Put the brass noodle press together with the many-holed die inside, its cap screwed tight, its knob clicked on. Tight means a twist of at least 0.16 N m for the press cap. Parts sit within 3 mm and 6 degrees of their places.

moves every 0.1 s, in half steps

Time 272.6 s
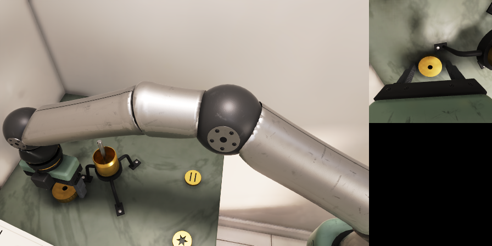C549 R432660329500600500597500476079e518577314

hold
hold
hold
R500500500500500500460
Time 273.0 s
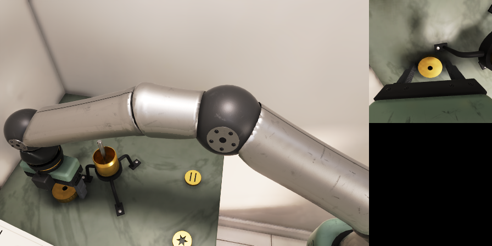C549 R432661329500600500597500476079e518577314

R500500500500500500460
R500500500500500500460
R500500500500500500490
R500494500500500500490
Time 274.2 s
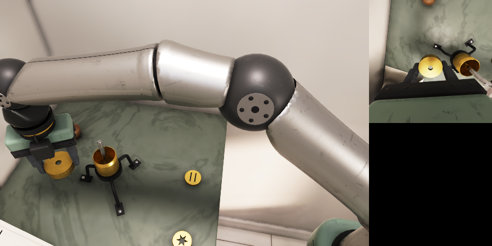C549 R437632331500600500593500537058e525565316

R540414508499432498500
R548418511499434498500
R557426513498432501500
R564440513498434501500
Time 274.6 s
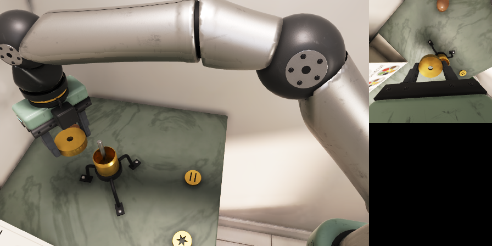C549 R449615333499600500562500578058e536553318

R565458512500442500500
R554482510499452498500
R538504508499462498500
R519516505500476500500
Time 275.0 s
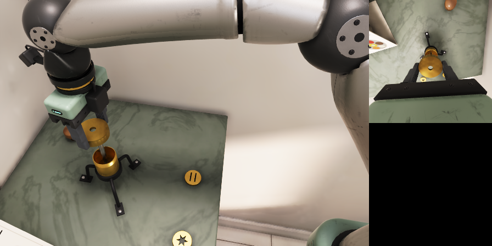C549 R459612335500600500535500594058e547545321

R509514501
R502508499
hold
R500500500
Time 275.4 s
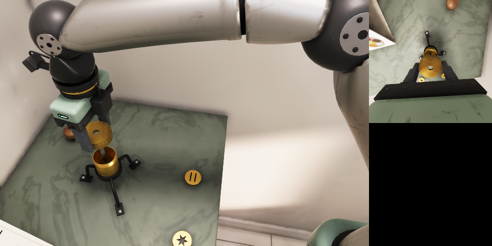C549 R460614335500600500531500595058e549545321

hold
hold
R500512500
R500524500
R500528500
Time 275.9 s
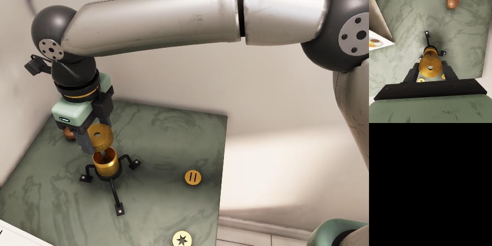C549 R460617335500600500531500595058e548545322

R500524500
R500522500
R500520500
R500524500
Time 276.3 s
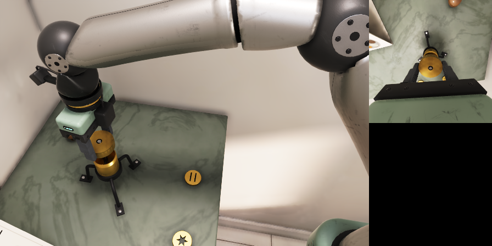C549 R460622335500600500531500595058e548546322

R500530500
R500532500
R500526500
R500520500
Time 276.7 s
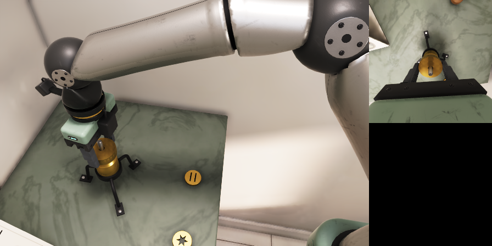C549 R460628335500600500531500595058e546547323

R500518500
R500512500
R500506500
hold
hold
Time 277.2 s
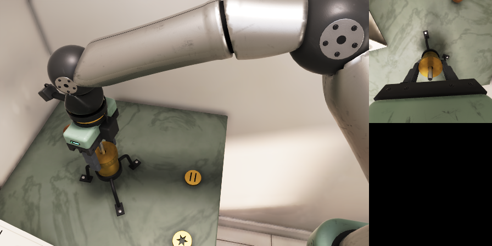C549 R460632335500600500531500595058e546548324

R500502500500550500500
R500502500500600500500
R500502500500616500500
R500502500500616500500
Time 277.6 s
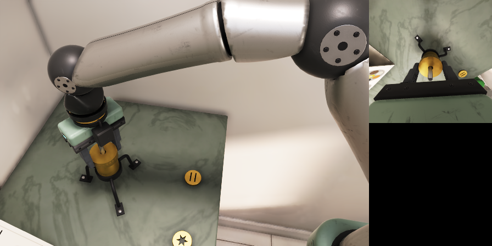C549 R460632335500600500579500561058e545547320

R502502499500616500500
R502502499500616500500
R502502499500618500500
R502502499500618500500
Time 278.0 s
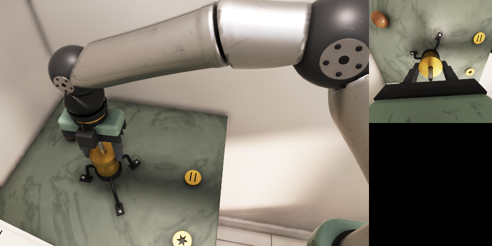C549 R460632335500600500599500487058e543545314

R501502497500616500500
R501502497500616500500
R501502497500616500500
R500502500500618500500
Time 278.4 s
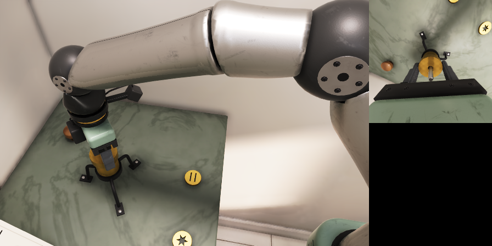C549 R460632335500600500552500414058e541544308

R499502498499618498500
R499502498499616498500
R499502498500616500500
R499502498500616500500
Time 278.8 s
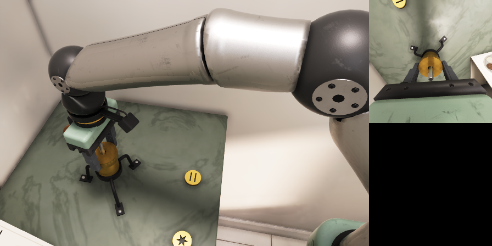C549 R460632335500600500455500411058e539545302

R499502498500618500500
R500502500500618500500
R500502500500618500500
R500502500500616500500
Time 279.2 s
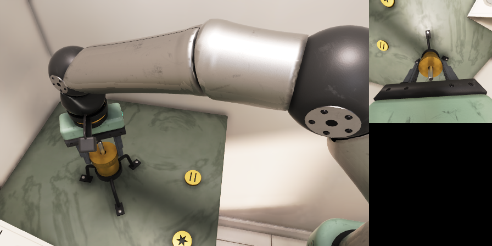C549 R460632335500600500402500480058e537545297

R500502500500616500500
R500502500500616500500
R500502500500618500500
R500502500499618498500
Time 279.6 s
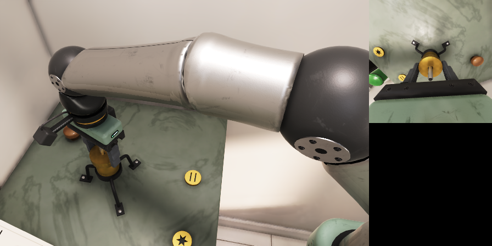C549 R460632335500600500423500564058e534547291

R500502500499616498500
R500502500499616498500
R500502500499618498500
R500502500499610498500
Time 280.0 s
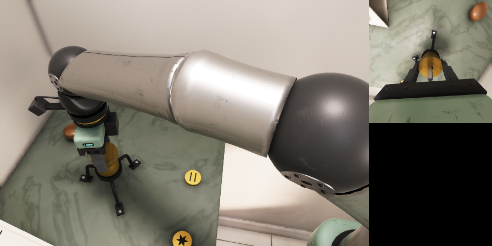C549 R460632335500600500491500600058e531550285

R500502500500566500500
R500502500500522500500
hold
hold
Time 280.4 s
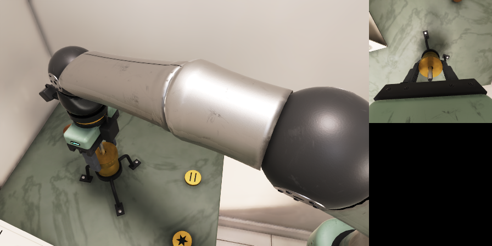C549 R460632335500600500532500595058e530551283

R500502500500500500512
hold
hold
hold
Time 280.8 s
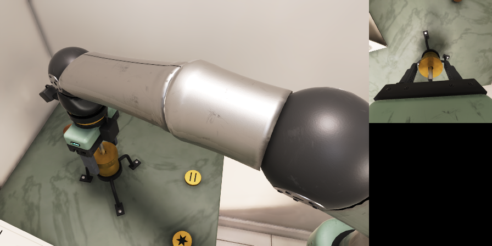C549 R460632335500600500532500595070e530551283

R500500500500492500500
R502500499500450500500
R502498499500406500500
R500498500500386500500
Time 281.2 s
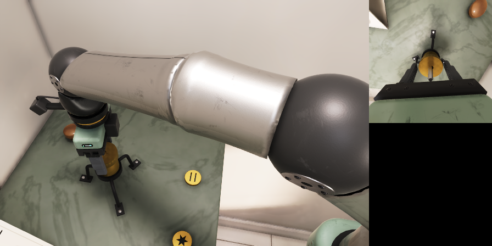C549 R460632335500600500495500600070e532549286

R498498501500382500500
R500500500500384500500
R500500500500384500500
R500500500500384500500
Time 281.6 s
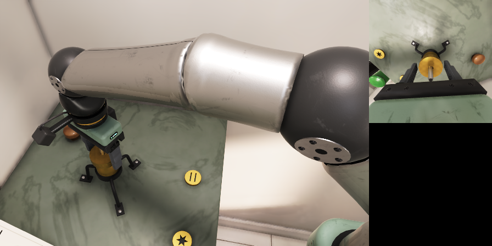C549 R460632335500600500413500549070e535547292

R500500500500382500500
R503500501500382500500
R500500500499384498500
R500500500499384498500
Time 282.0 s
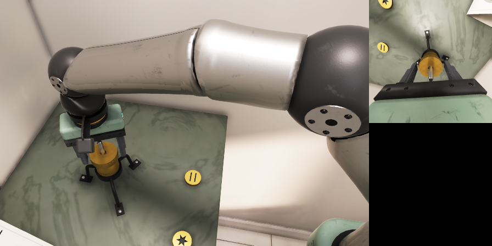C549 R460632335500600500408500462070e537545297

R500500500498382501500
R500500500498382501500
R500500500500384500500
R499500498500384500500
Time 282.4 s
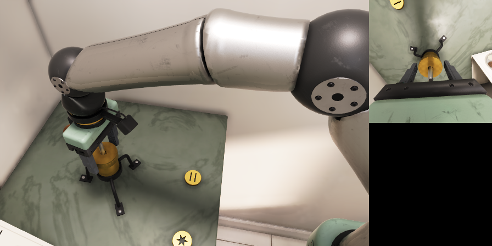C549 R460632335500600500462500408070e539545303

R500498500500384500500
R500500500500384500500
R500500500500384500500
R500500500500382500500
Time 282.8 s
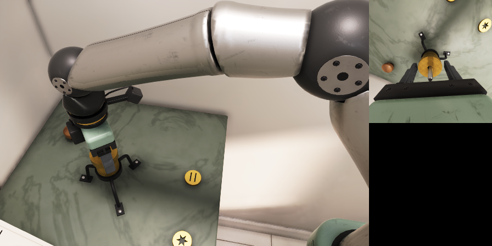C549 R460632335500600500558500418070e542545309

R500500500500382500500
R500500500500384500500
R500500500500384500500
R500500500498382501500
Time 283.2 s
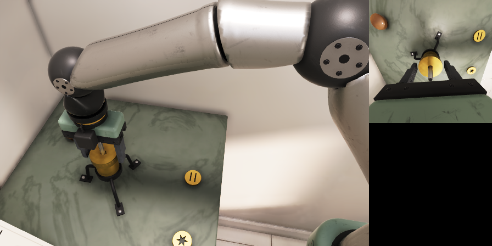C549 R460632335500600500599500483070e544545315

R500500500498382501500
R500502500500384500500
R499502498500384500500
R500500500500384500500
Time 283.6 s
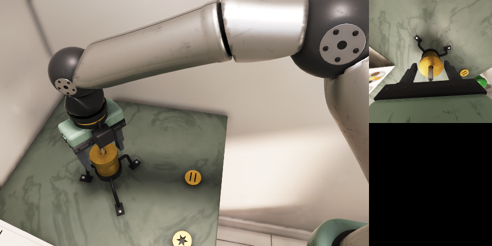C549 R460632335500600500566500575070e545547321

R500500500500390500500
R500500500500432500500
hold
R500500500500498500500
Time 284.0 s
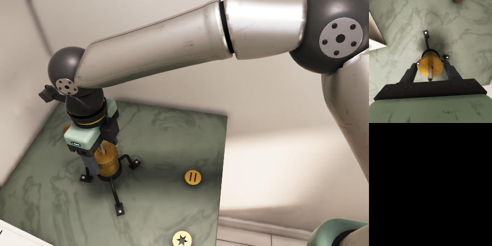C549 R460632335500600500531500595070e546548325

R500500500
R500500500500500500460
R500500500500500500460
R499500498500500500460
R499500498500500500490
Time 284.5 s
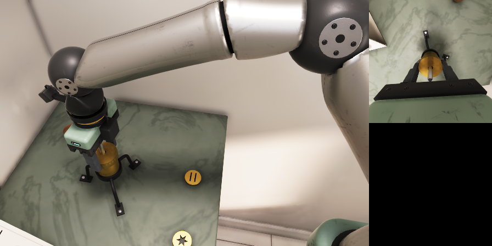C549 R460632335500600500531500595058e546548325

R499500498500508500490
R499500498500550500490
R499502498500594500500
R499502498500614500500
